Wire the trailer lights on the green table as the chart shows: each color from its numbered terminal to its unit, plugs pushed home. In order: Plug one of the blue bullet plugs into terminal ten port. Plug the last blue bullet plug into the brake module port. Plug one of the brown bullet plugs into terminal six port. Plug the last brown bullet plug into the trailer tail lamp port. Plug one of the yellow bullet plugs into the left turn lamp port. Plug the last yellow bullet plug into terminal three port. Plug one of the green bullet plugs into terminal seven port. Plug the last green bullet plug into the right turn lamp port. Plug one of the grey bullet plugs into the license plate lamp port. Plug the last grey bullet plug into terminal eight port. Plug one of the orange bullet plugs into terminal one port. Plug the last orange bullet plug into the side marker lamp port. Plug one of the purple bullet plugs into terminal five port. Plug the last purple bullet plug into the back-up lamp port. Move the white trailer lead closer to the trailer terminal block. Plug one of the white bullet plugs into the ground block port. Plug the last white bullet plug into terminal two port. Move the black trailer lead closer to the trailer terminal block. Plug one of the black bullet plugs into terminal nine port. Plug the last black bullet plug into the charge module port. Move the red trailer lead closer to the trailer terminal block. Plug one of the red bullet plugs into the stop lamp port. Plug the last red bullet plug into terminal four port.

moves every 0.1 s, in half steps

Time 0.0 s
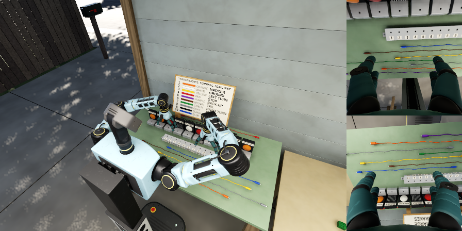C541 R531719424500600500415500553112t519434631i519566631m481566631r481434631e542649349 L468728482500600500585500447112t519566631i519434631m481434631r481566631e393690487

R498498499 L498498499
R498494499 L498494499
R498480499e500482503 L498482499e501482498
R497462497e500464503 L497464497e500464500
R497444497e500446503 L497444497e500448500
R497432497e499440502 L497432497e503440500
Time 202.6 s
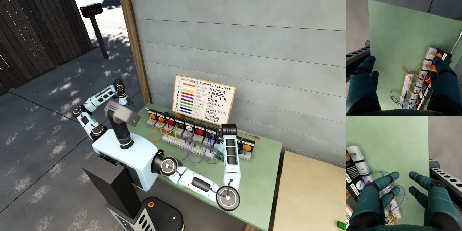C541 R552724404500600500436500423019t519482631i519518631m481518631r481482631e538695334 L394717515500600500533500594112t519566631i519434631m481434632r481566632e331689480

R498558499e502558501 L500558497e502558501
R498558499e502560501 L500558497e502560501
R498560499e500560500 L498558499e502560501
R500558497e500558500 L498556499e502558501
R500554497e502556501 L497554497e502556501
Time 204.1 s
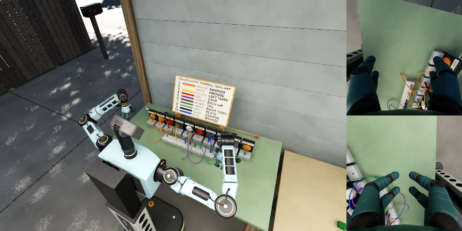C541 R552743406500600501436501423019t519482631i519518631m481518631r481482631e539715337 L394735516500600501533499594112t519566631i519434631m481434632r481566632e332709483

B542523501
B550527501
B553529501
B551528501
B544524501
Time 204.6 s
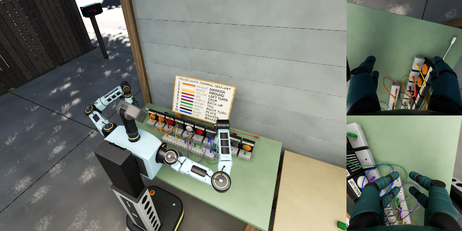C541 R553743436500600500437500423019t519482631i519518631m481518631r481482631e539715365 L394736546500600500533500595112t519566631i519434631m481434632r481566632e332709510

B532517501
B518510501
hold
hold
hold
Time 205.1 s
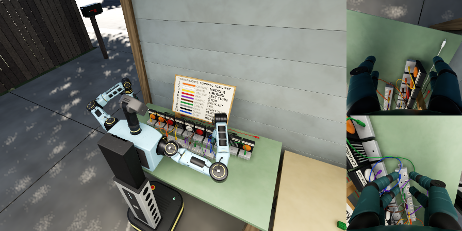C541 R552743446500600500437500423019t519482631i519518631m481518631r481482631e539716375 L393735555500600500532500595112t519566631i519434631m481434632r481566632e331709520

hold
R501502506
hold
hold
hold
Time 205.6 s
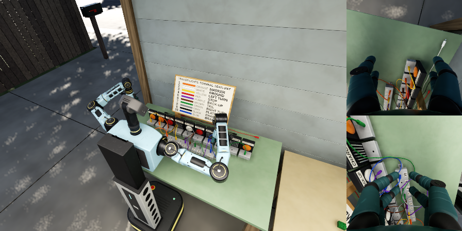C541 R553743446500600500437500423019t519482631i519518631m481518631r481482631e539715376 L394736555500600500532500595112t519566631i519434631m481434632r481566632e332709520

hold
hold
hold
L508502525500502500500t500488500i500512500m500511499r500488499
L517504552500506497500
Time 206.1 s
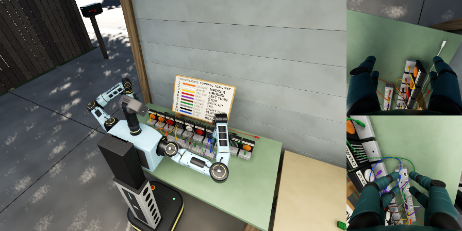C541 R553743446500600500437500423019t519482631i519518631m481518631r481482631e539715376 L394736556500600500533500595112t519564631i519436631m481436632r481564632e332709521

L531510589498510496500t500489500i500511500m500510500
L539512614498512496500t500489499i500510499m500511499r500490499
L545514629498514496500t500489499i500511500m500512500r500488499
L546514633501514496500t500489494i500511496m500511497r500487494
L546518633502514494500t500486486i500512489m500512489r500487488
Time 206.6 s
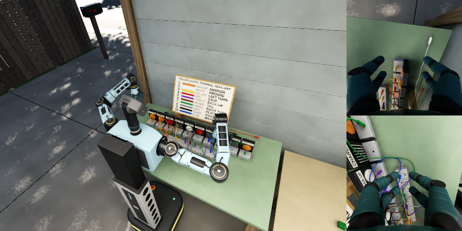C541 R553743446500600500437500423019t519482631i519518631m481518631r481482631e539715376 L402738578503600496540502591074t519544630i519454631m481454631r481545630e347709531

L546526630504514495500t500484483i500515484m500515484r500483483
L542546622504512495500t500487486i500515484m500515484r500486485
L537568610503512497500t500491490i500512487m500512487r500489488
L527596578t500492495i500509491m500509491r500492493
L515618548t500492497i500508495m500508495r500492496
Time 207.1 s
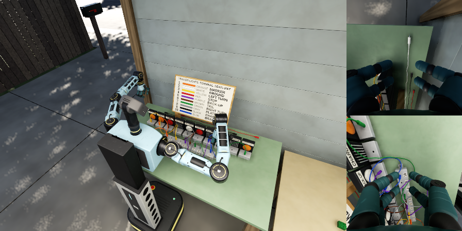C541 R553743446500600500437500423019t519482631i519518631m481518631r481482631e539715375 L411749602506600494548502587036t519525610i519473612m481473612r481526611e373708538

L505626522t500497499i500508497m500508497r500497498
L498620509t500496499i500503499m500503499r500496499
L499600502t500499499i500501499m500501499r500499499
L498576499t500497498i500502498m500503498r500496498
L498546499t500500501i500501500m500501500r500499500
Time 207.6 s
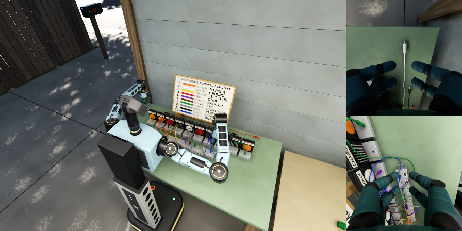C541 R553743446500600500437500423019t519482631i519518631m481518631r481482631e539715375 L411771605506600496549501587025t519520608i519479609m481479609r481521609e376718538

L498522499t500499500i500503499m500503499r500497499
Lt500497499i500505498m500505498r500496498
Lt500499500i500500501m500500501r500500501
Lt500501501i500500501m500499501r500500501
hold
L500508497
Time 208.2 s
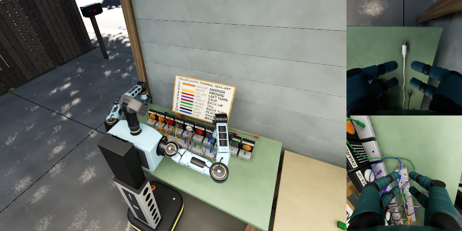C541 R553743446500600500437500423019t519482631i519518631m481518631r481482631e539715375 L412774605506600496549500587021t519519609i519481609m481481609r481519609e375719538

L500522497
L501542496
L501558496501500498500
L502568494
L503570497
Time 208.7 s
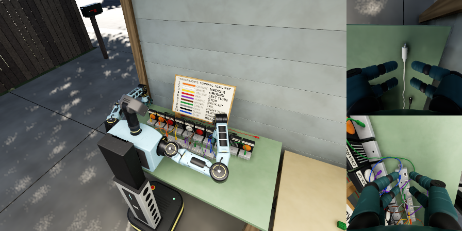C541 R553743446500600500437500423019t519482631i519518631m481518631r481482631e539715375 L412783605506600496549500587022t519519609i519481609m481481609r481519609e376722537

L501562496
L500548497
L500536497
L498524499
L497516497
